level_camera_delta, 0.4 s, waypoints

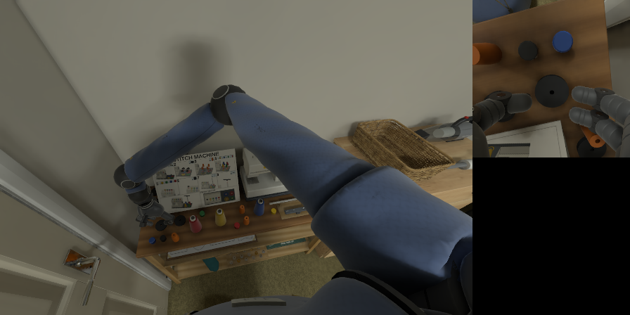R -375 844 384, -1 100 0, -99 -1 10, 49, tips 0 -36 160, 15 35 161, -15 35 161. Base. Camera 880, 0 71 70, 100 0 0

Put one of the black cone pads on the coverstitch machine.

R501536500500500500501t500500500i500500500m500500500 B500500500
